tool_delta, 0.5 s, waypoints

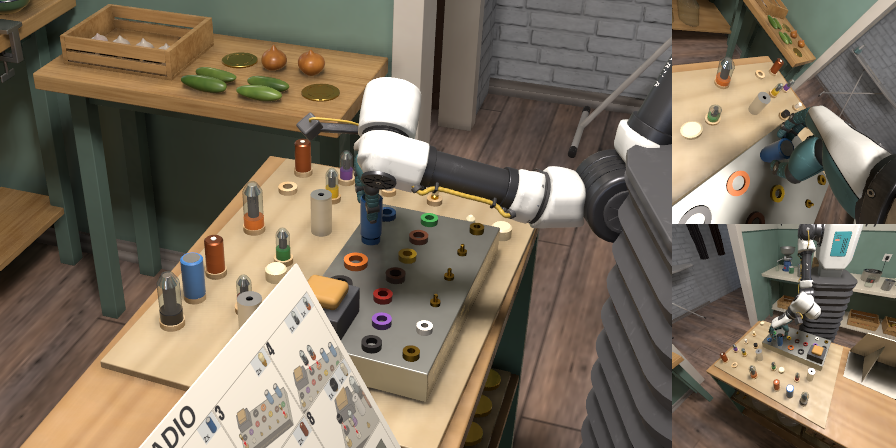R 48 757 1253, 1 100 -1, -6 1 100, 37, tips 14 20 125, 24 72 125, 6 72 125, -10 42 58, -22 41 52. Base. Camera 882, 0 53 85, 100 0 0

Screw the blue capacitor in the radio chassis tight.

R498500500498499371499t501501500i500500500m501501501r500498507l501498508 B500500500
